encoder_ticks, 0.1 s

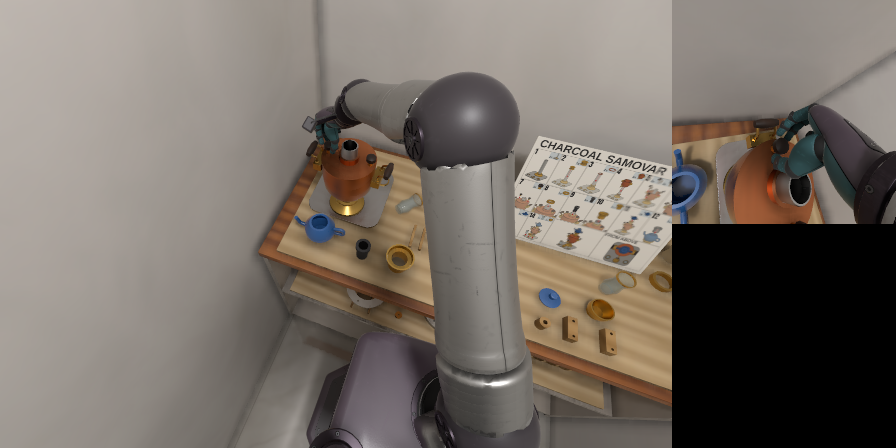R joints -36 45 -2 77 25 24 -35, 568 410 256, 0 0 -100, 65 76 0, 29, tips 15 25 124, 24 69 126, 6 69 125, -10 40 66, -22 40 58. Torso joints 749. Base. Camera 6 180 858, 48 18 -86, 35 -94 0
1634,2559,2024,2928,2338,2316,1654,29,15,25,124,24,69,126,6,69,125,-10,40,66,-22,40,58,749,0,0,2048

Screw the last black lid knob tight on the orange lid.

1634,2559,2025,2928,2339,2316,1654,28,15,27,124,24,66,126,6,66,125,-10,40,66,-22,40,59,749,0,0,2048
